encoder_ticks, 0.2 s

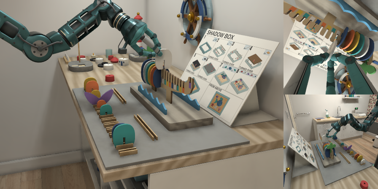R joints -58 43 80 -49 -85 -73, 521 496 209, 53 54 -66, -72 69 -1, 1, tips 0 -13 153, 6 3 150, -5 3 151. Torso joints 655. Base. Camera 970 -478 406, -44 84 -32, 89 47 0
1394,2543,2954,1494,1086,1219,1,0,-13,153,6,3,150,-5,3,151,655,0,0,2048

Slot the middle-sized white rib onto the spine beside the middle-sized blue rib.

1396,2524,2937,1495,1114,1240,24,0,13,136,-20,-12,128,22,-13,127,655,0,0,2048
